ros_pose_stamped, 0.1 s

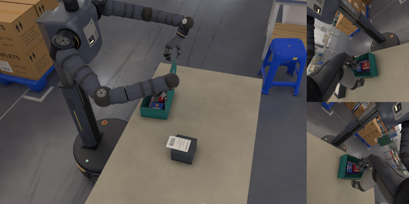R 537 -197 238, 14 23 -96, -89 46 -2, 39, tips 15 20 124, 21 73 125, 4 74 125, -12 75 122, -27 76 109. L 537 158 236, 13 -23 -96, 89 45 2, 39, tips 15 -20 124, 21 -73 125, 4 -74 125, -12 -74 122, -28 -76 109. Base. Camera 799 -1213 1264, -20 68 -71, 97 22 -7
right_pose: {position: {x: 0.5369, y: -0.1967, z: 0.2375}, orientation: {x: -0.517, y: 0.845, z: 0.063, w: 0.120}}
right_gripper: {position: 0.0386}
right_thumb: {thumb_x: 0.0149, thumb_y: 0.0202, thumb_z: 0.1245}
right_index: {index_x: 0.0214, index_y: 0.0734, index_z: 0.1250}
right_middle: {middle_x: 0.0040, middle_y: 0.0741, middle_z: 0.1250}
right_ring: {ring_x: -0.0124, ring_y: 0.0746, ring_z: 0.1216}
right_little: {little_x: -0.0273, little_y: 0.0762, little_z: 0.1094}
left_pose: {position: {x: 0.5367, y: 0.1585, z: 0.2364}, orientation: {x: 0.522, y: 0.842, z: -0.064, w: 0.119}}
left_gripper: {position: 0.0391}
left_thumb: {thumb_x: 0.0153, thumb_y: -0.0196, thumb_z: 0.1241}
left_index: {index_x: 0.0208, index_y: -0.0735, index_z: 0.1255}
left_middle: {middle_x: 0.0039, middle_y: -0.0740, middle_z: 0.1254}
left_ring: {ring_x: -0.0121, ring_y: -0.0739, ring_z: 0.1216}
left_little: {little_x: -0.0278, little_y: -0.0761, little_z: 0.1093}
base: {forward: 0.0000, left: 0.0000, turn_left: 0.000}

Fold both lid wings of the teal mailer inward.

right_pose: {position: {x: 0.5402, y: -0.1919, z: 0.2183}, orientation: {x: -0.516, y: 0.846, z: 0.063, w: 0.120}}
right_gripper: {position: 0.0305}
right_thumb: {thumb_x: 0.0149, thumb_y: 0.0246, thumb_z: 0.1245}
right_index: {index_x: 0.0214, index_y: 0.0699, index_z: 0.1250}
right_middle: {middle_x: 0.0040, middle_y: 0.0691, middle_z: 0.1250}
right_ring: {ring_x: -0.0124, ring_y: 0.0703, ring_z: 0.1216}
right_little: {little_x: -0.0273, little_y: 0.0728, little_z: 0.1094}
left_pose: {position: {x: 0.5400, y: 0.1544, z: 0.2172}, orientation: {x: 0.522, y: 0.842, z: -0.064, w: 0.119}}
left_gripper: {position: 0.0303}
left_thumb: {thumb_x: 0.0152, thumb_y: -0.0241, thumb_z: 0.1241}
left_index: {index_x: 0.0208, index_y: -0.0691, index_z: 0.1254}
left_middle: {middle_x: 0.0039, middle_y: -0.0696, middle_z: 0.1254}
left_ring: {ring_x: -0.0121, ring_y: -0.0697, ring_z: 0.1216}
left_little: {little_x: -0.0277, little_y: -0.0719, little_z: 0.1093}
